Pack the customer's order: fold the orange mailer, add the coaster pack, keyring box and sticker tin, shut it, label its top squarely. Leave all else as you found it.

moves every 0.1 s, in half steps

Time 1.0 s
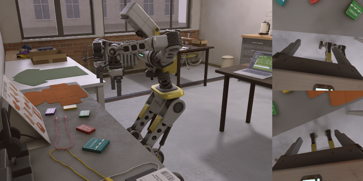C518 R435604631500600500467500595110e429554703 L470597543500600500467500595110e541532538

hold
R500494500 L500494500
R500482500e500482500 L500482500e500482500
R500466500e500464500 L500464500e500464500
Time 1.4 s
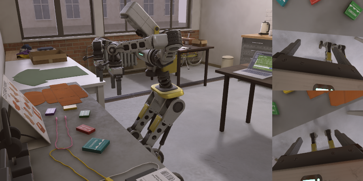C518 R435601631500600500467500595110e429552703 L470594543500600500467500595110e541531538

R500454500e500454500 L500454500e500454500
R500448500e500452500 L500450500e502454501
R500450500e500454500 L500452500e500456500
R500458500e500458500 L500456500e500456500
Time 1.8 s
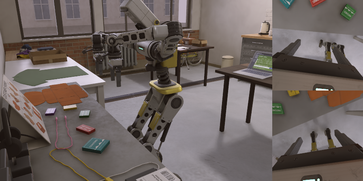C518 R435590631500600500467500595110e429542703 L470583543500600500467500595110e541521538

R500468500e500462500 L500466500e498460499
R500482500e500474500 L500482500e498472499
hold
R500500500
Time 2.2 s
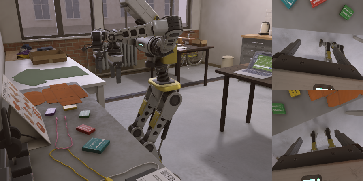C518 R435587631500600500467500595110e429537703 L470580543500600500467500595110e541515538

hold
hold
hold
B500500497
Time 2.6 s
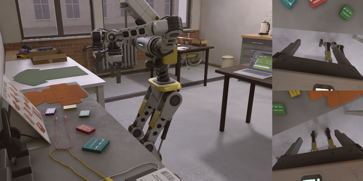C518 R435587631500600500467500595110e429537703 L470580543500600500467500595110e541515538

B500500490
B500500480
B500500469
R499500502 L499500502 B500500460
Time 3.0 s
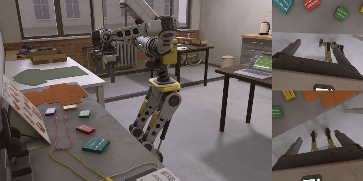C518 R434587638500600500474500597110e431537708 L462580548500600500474500597110e534515538

B500500451
L499498502 B500500443
B500500436
R501500503 L497500501 B500500431
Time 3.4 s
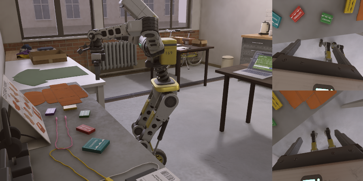C518 R431587656500600500492500600110e441537725 L442580562500600500492500600110e513515539

B500500426
B500500422
B500500420
B500500420
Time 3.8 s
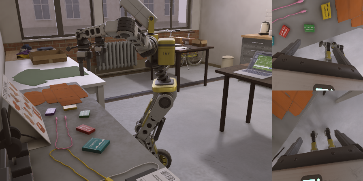C518 R433587680500600500516500599110e458537744 L422580586500600500516500599110e485515547

B500500421
B500500423
B500500426
B500500431
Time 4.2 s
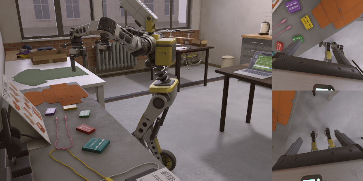C518 R440587702500600500538500593110e480537759 L408580614500600500538500593110e460515561

B500500436
B500500443
B500500451
L501500498 B500500460
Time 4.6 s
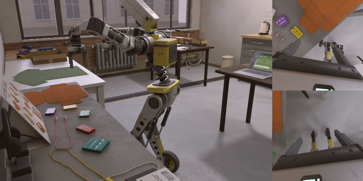C518 R448587717500600500553500585110e498537767 L402580635500600500553500585110e444515575

R499500497 B500500470
B500500480
L499500497 B500500490
R498500499 B503500497
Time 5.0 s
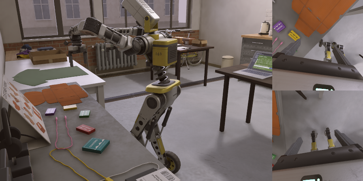C518 R451587721500600500557500582110e505537769 L401580641500600500557500582110e438515581

B511500500
B523500501
B534500500
B544500500
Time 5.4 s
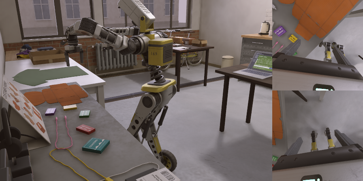C518 R442587727500600500557500582110e498537774 L391580647500600500557500582110e431515585

B552500500
B558500500
B563500500
L500500500 B566500501
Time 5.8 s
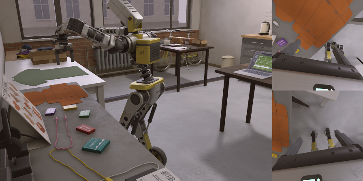C518 R421587742500600500557500582110e477537788 L370580662500600500557500582110e411515599

B566500501
B564500500
B561500500
B556500500
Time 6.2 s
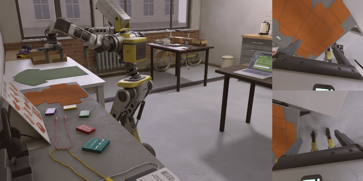C518 R398587758500600500557500582110e454537804 L347580678500600500557500582110e388515615

B550500500
B541500500
B531500501
B520500500
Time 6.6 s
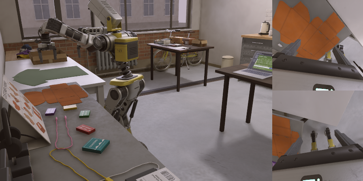C518 R384587767500600500557500582110e439537814 L333580687500600500557500582110e373515626

B509500500
B502500503
B499500511
B499500521
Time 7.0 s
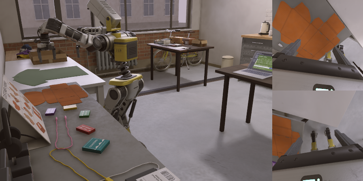C518 R382587766500600500555500584110e435537815 L333580685500600500555500584110e372515626

R498500499 B500500530
L499500497 B501500538
B501500546
B500500554
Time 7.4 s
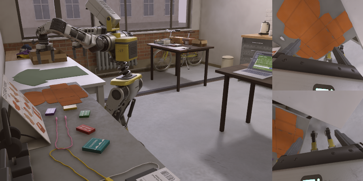C518 R375587755500600500544500590110e423537811 L337580669500600500544500590110e382515616

B500500561
L501500498 B500500566
R498500499 B500500571
B500500575
